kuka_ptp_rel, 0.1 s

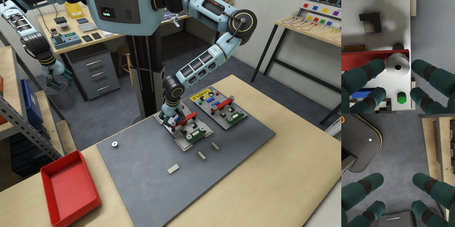R joints 64 72 -89 131 71 -82 113, 324 -257 192, -7 -6 -100, 61 -79 0, 31, tips 19 -23 131, 19 24 131, -19 24 131, -19 -23 131. L joints 51 73 -92 118 -116 61 7, 315 285 89, -6 -6 -100, 73 -68 0, 28, tips 19 22 131, 19 -22 131, -19 -22 131, -19 22 131. Torso joints 867. Base. Camera 810 428 716, -64 -19 -75, -27 96 -1

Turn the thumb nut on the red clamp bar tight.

R: GRIP(31.0)
L: PTP_REL {A1 -0.36, A2 0.15, A3 0.32, A4 0.24, A5 -1.11, A6 -0.88, A7 12.45}
L: GRIP(27.8)
